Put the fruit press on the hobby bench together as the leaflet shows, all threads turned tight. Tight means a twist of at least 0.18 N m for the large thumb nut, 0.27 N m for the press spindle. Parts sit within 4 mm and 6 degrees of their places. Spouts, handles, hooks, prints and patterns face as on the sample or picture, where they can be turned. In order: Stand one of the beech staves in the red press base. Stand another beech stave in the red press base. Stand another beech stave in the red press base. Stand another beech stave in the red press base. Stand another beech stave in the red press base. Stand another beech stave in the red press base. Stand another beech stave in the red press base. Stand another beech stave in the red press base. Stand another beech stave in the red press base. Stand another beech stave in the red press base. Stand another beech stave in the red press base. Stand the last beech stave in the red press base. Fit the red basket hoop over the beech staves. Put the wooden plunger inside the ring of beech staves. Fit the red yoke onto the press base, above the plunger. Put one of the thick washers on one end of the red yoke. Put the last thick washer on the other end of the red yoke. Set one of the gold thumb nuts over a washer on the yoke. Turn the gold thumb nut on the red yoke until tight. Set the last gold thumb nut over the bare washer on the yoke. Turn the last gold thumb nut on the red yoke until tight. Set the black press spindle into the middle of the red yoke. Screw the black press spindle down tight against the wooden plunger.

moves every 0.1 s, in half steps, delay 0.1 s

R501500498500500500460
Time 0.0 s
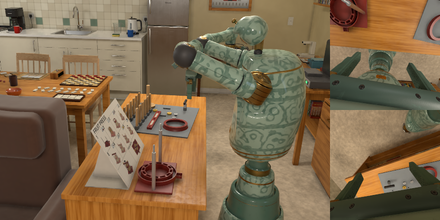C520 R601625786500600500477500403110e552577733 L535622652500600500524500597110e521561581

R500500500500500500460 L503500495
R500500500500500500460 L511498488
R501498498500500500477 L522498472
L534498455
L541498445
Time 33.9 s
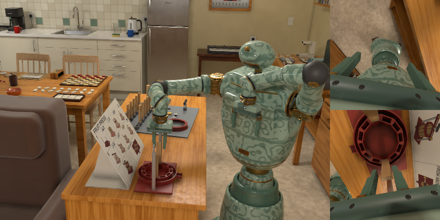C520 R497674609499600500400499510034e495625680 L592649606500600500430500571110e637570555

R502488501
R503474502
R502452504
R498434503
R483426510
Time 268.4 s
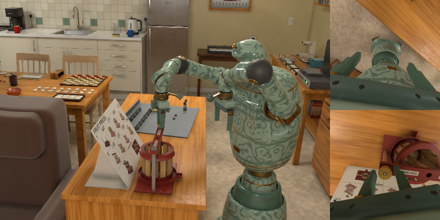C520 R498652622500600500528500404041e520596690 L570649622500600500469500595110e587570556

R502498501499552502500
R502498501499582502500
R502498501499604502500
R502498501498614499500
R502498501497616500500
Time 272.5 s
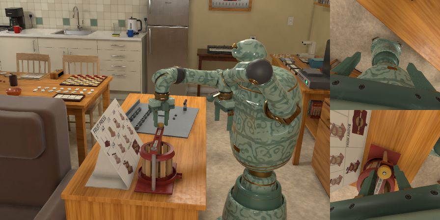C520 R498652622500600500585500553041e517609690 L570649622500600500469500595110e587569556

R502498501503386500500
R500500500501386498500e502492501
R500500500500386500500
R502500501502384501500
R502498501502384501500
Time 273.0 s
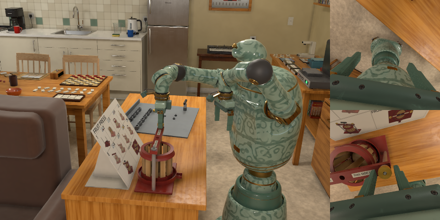C520 R498652622500600500498500600041e517605691 L570649622500600500469500595110e587570556

R502498501503386500500
R500498500502386501500
R500498500500384500500
R502498501501384498500
R502498501503386500500
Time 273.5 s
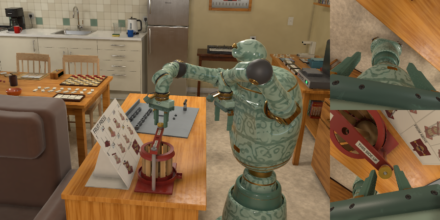C520 R498652622500600500413500549041e518601691 L570649622500600500469500595110e587570556

R500500500502386501500
R500498500502384501500
R502498501503384500500
R502500501503384500500e501498498
R500498500501386498500
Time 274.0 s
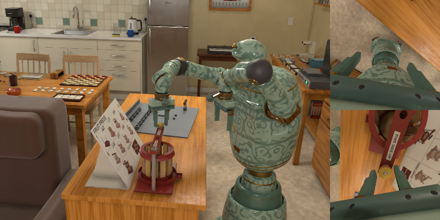C520 R498652622500600501414500450041e519598691 L570649622500600500469500595110e587569556

R500498500501386498500
R502498501500384500500
R503500500502386501500
R502500501502398501500
R502498501503416500500
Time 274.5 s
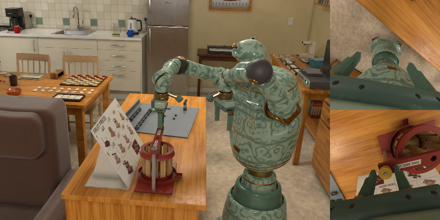C520 R498652622500600500488500401041e520596691 L570649622500600500469500595110e587570556

R500498500501450498500
R500498500500482500500
hold
hold
R501498498500526500460
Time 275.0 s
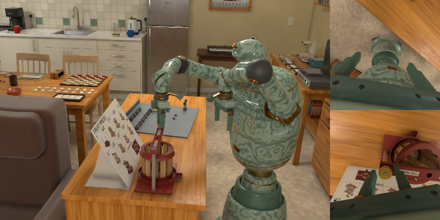C520 R498652622500600500528500404041e520595691 L570649622500600500469500595110e587570556

R501500498500554500500
R502500501497584500500
R502500501497604500500
R502500501497614500500
R502500501498618499500
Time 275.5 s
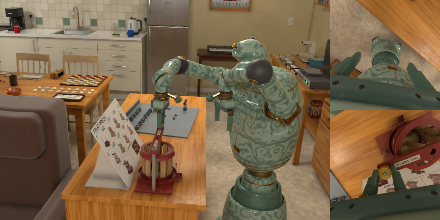C520 R498652622500600500464500407029e520596691 L570649622500600500469500595110e587570556

R502500501497618500500e493518503
R502500501497616500500
R502500501497616500500
R502500501497618500500
R503500502498618499500
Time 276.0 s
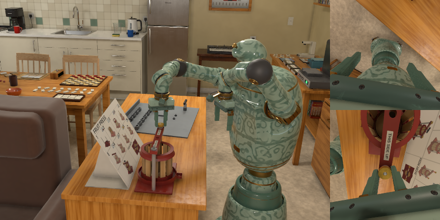C520 R498652622500600500401500485029e519599691 L570649622500600500469500595110e587569556

R503500502498616499500
R503500502498616499500
R503500502498616499500
R503500502498616499500
R503500502498618499500
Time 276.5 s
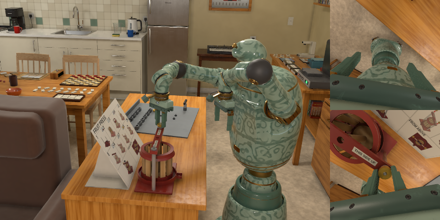C520 R498652622500600500437500578029e518601691 L570649622500600500469500595110e587569556

R503500502498618499500
R504500501497612500500
R504500501497592500500e494520501
R504500501498568499500
R504500501498550499500
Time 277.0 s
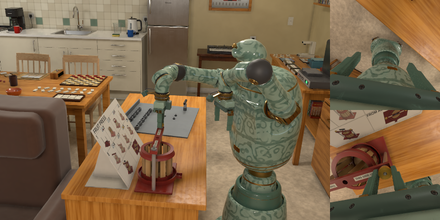C520 R498652622499600500520500598029e517605691 L570649622500600500469500595110e587569556

R504500501498540499500
R504498501498536499500
R504498501498536499500
R504498501498536499500
R504498501498536499500
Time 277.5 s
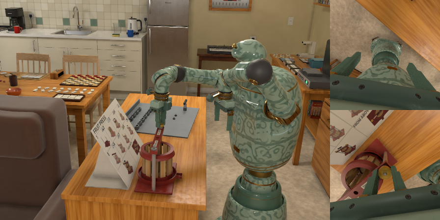C520 R498652622500600500558500581029e517607690 L570649622500600500469500595110e587570556

R503498500500536500500
R503498500500534500500
R503498500500528500500
R503498500497520500500
R502498501497514500500
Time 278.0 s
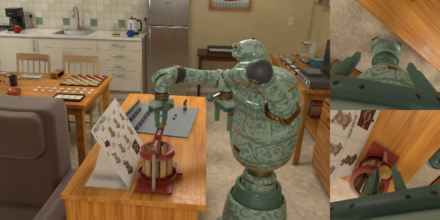C520 R498653622500600501578500562029e517608690 L570649622500600500469500595110e587570556

R502498501500512500500
R502498501500512500500
R502498501500512500500
R502498501500514500500
R502498501500514500500
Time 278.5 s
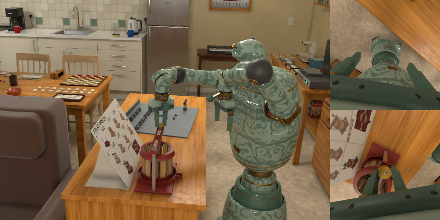C520 R498653622500600500584500553029e517608690 L570649622500600500469500595110e587570556

R502498501500512500500
R502498501500512500500
R502498501500512500500
R502500501500514500500
R502500501500522500500
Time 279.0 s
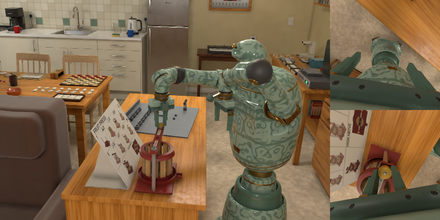C520 R498652622500600500590500544029e517609690 L570649622500600500469500595110e587570556

R502500501500532500500
R502498501500536500500
R502498501500496500500
hold
hold
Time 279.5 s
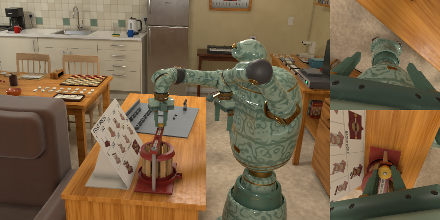C520 R498652622500600500596500529029e517609690 L570649622500600500469500595110e587570556

hold
hold
R502498501500498500519
hold
hold
R500500500
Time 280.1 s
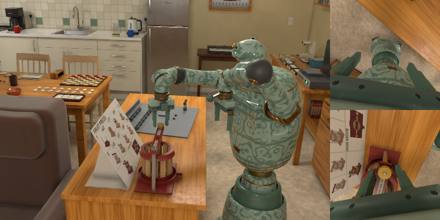C520 R498652622500600500594500534047e517609690 L570649622500600500469500595110e587570556

R500498500
R502490501
R502478501
R502460504
R501448513
R498450538500496500500
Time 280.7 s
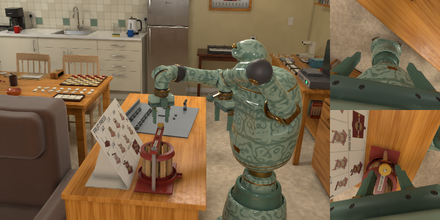C520 R498647622500600500594500535047e517606690 L570649622500600500469500595110e587570556

R495460567500494500500
R491478596500490500500
R490494615500486500500
R489510624500480500500
R490518625503478500500
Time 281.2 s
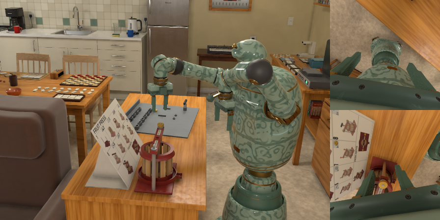C520 R496640644499600499590501543047e515601708 L570649622500600500469500595110e587570556

R492526624503478500500
R493532622501478498500
R491540621501478498500
R492544619503478500500
R493544617503478500500
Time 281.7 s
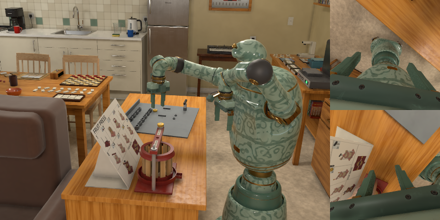C520 R493649676500600500580500560047e519606738 L570649622500600500469500595110e587570556

R495542619500478500500
R494540620500478500500
R492538619502480501500
R492538619503480500500
R492536619503478500500
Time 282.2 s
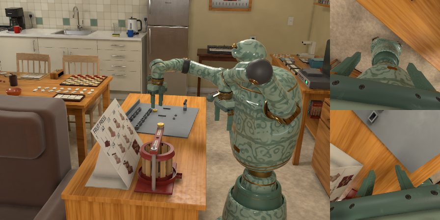C520 R492659706499600499567501574047e532613763 L570649622500600500469500595110e587570556

R492536619503478500500
R492534619500478500500
R492534619500478500500
R492534619502478501500
R492538619502478501500
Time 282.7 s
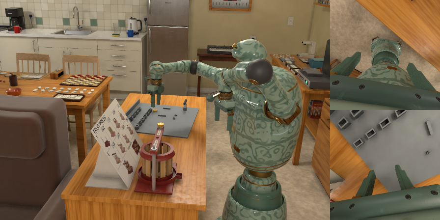C520 R490669738500600499551501586047e548618777 L570649622500600500469500595110e587570556

R492540619502480501500
R492540616502480501500
R492540616502478501500
R492542616503478500500
R492542616502478501500
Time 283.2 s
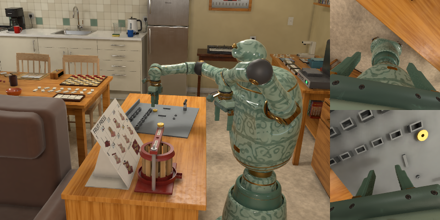C520 R488680768500600499533501594047e558621783 L570649622500600500469500595110e587570556

R492540612502482501500
R491540606502486501500
R492536587502492501500
R493530566502496501500
R495522538
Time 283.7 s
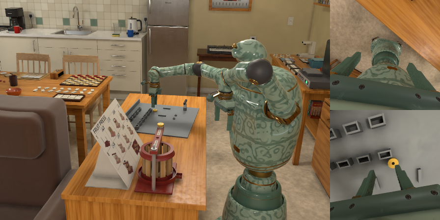C520 R486690795500600500521500598047e556622782 L570649622500600500469500595110e587570556

R497520518
R498512506
hold
hold
hold
hold
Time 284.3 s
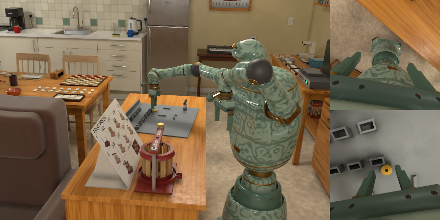C520 R485693799500600500521500598047e554623781 L570649622500600500469500595110e587570556

hold
R501500498
hold
R501500498
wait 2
R504504501
R509512501
R512524501498500499500
R512532501
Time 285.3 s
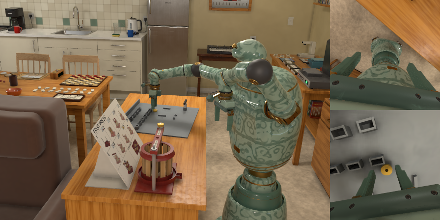C520 R486695799500600500521500598047e554623781 L570649622500600500469500595110e587570556

R507528500
R503520500
R500508500
hold
hold
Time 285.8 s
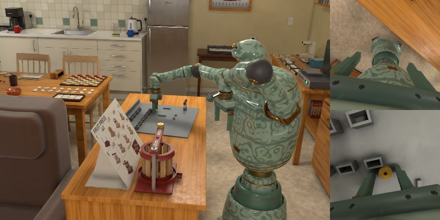C520 R488701799500600500521500598047e554625781 L570649622500600500469500595110e587570556

R500498500500500500460
R500498500500500500460
R500500500500500500463
hold
R502498501
R502492501
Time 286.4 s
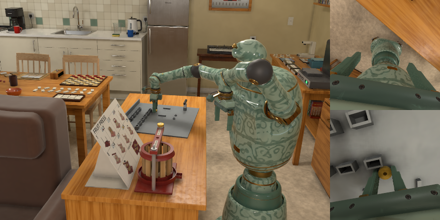C520 R488701799500600500521500598029e554625781 L570649622500600500469500595110e587570556

R502480501
R501462498
R500448500
R502440501
R502442501
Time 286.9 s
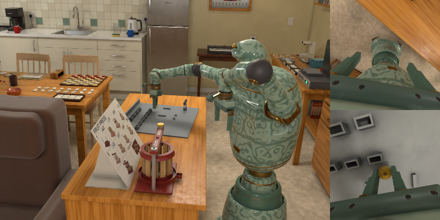C520 R487692799500600500521500598029e555623782 L570649622500600500469500595110e587570556

R502456501
R500472500
hold
R501496498
hold
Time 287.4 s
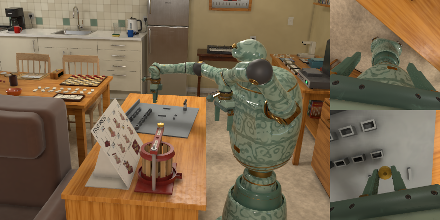C520 R487684799500600499521501598029e557622782 L570649622500600500469500595110e587570556

hold
hold
B503503506
B509508516
B515515528
B520520536
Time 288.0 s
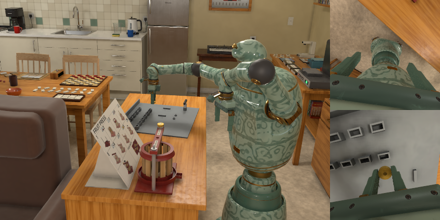C520 R484685795500600499519501598029e554622779 L570649620500600500467500594110e588570554

B523522541
B523523543
B521522541
B519519535
B514514526
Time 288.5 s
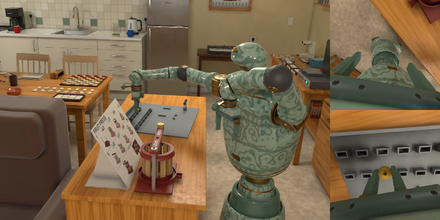C520 R458685754500600500504500600029e531622752 L570649594500600500453500588110e598570534

B508508514
hold
hold
hold
hold
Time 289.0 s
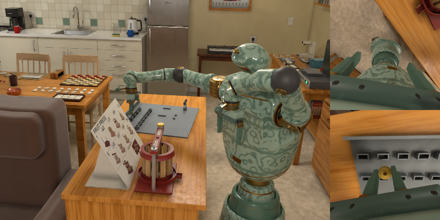C520 R453685745500600499500501600029e525622743 L571649589500600500449500586110e602570528

hold
hold
hold
R503494492
R507486480
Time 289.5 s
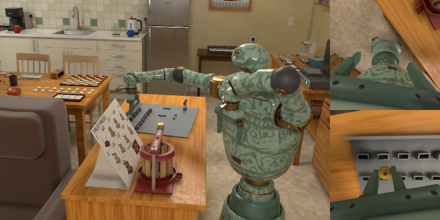C520 R453685745500600500500500600029e525622743 L571649589500600500449500586110e602570528

R511476464500496500500
R516466445500490500500
R520456426500478500500
R523448411500466500500
R526442401500456500500
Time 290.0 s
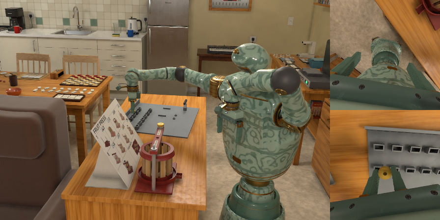C520 R456678733500600500492500600029e527621745 L571649589500600500449500586110e602570528

R525440395498446499500
R524442392498442499500
R522446388501440498500
R520450387501440498500
R520454384500440500500
